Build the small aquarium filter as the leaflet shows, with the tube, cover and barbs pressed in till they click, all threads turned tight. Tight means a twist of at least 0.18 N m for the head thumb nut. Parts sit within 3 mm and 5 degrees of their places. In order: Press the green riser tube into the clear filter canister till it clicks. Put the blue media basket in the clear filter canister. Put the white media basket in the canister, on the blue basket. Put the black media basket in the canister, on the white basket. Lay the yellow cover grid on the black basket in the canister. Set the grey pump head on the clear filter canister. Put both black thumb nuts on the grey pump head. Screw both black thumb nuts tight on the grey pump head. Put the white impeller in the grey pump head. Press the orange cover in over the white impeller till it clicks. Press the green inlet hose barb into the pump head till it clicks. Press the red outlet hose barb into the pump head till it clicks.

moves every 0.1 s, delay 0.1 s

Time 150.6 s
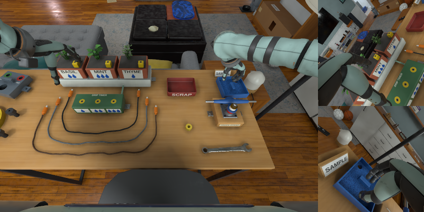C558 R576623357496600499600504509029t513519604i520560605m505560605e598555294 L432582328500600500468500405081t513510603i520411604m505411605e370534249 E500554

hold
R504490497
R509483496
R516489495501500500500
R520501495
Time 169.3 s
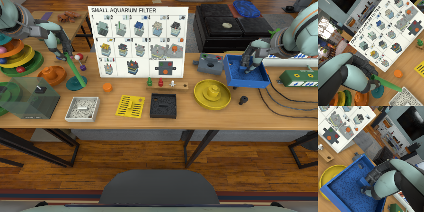C557 R567583333500600500501500600007t514528605i520548605m507547604e623537264 L433572334499600500492500400007t513470604i520450605m506452605e369534264 E500554

B497573500
B498573501
B498573501
Rt499516495i499496499m497489494 B497572500
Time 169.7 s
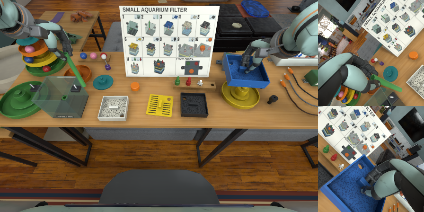C557 R567583333500600500501500600007t514528605i520548605m507547604e623537264 L433572334499600500492500400007t513470604i520450605m506452605e369534264 E500554

Lt501492498i499505498 B497570500
B497569501
B497567501
B497565500
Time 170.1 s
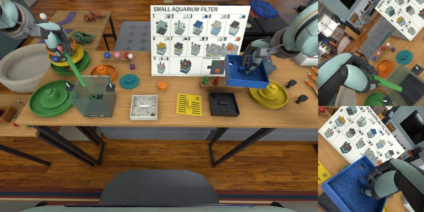C557 R567583333500600500501500600007t514528605i520549605m506547604e624537264 L433572334499600500492500400007t513471605i520451605m506452605e370534264 E500554

B498563500
B498561500
B498558500
B498554500
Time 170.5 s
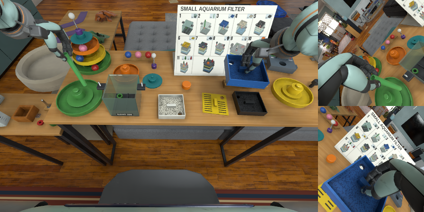C557 R567583333500600500501500600007t514528605i520549605m506547604e624537264 L433572334499600500492500400007t513471605i520451605m506452605e370534264 E500554

B498550501
B498547501
B498543500
B498539500
